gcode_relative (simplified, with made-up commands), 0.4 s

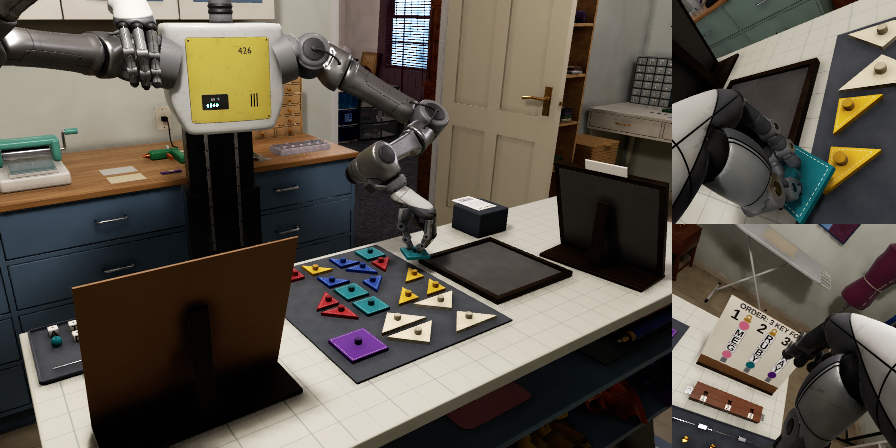R 531 -239 1318, 0 0 -100, 100 0 0, 104, tips 9 -10 133, 25 112 135, 7 113 135, -11 113 131. L 519 350 889, 0 -1 -100, -66 -75 0, 6, tips 17 -38 134, 26 -62 136, 7 -58 135, -11 -47 60. Base. Camera 1603 -327 1423, -86 37 -35, 39 92 0

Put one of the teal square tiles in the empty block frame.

T1 G91 G1 X0.0 Y0.3 Z0.0
T2 G91 G1 X-0.9 Y73.1 Z-7.7 A0.0 B0.0 C16.9 S0.0
